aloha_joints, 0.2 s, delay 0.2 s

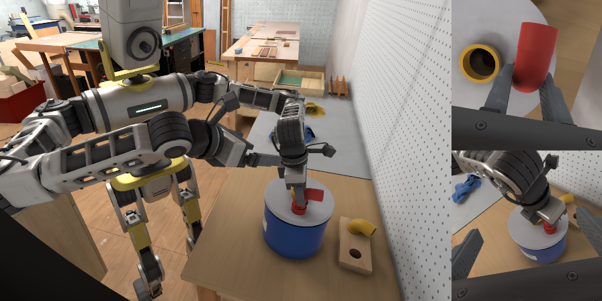R joints 94 23 -77 90 -57 48 -32, 449 116 436, -3 89 -46, 100 3 0, 110. L joints 75 49 -69 104 -114 102 88, 486 265 237, 20 18 -96, 64 -77 -1, 31. Torso joints 460. Base. Camera 789 -189 732, -69 46 -56, 56 83 -1
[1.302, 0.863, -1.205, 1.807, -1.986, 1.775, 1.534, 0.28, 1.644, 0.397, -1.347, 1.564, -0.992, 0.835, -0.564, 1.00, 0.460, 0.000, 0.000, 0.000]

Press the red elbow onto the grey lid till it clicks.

[1.276, 0.865, -1.217, 1.808, -2.009, 1.747, 1.538, 0.00, 1.644, 0.396, -1.347, 1.562, -0.992, 0.835, -0.565, 1.00, 0.460, 0.000, 0.000, 0.000]
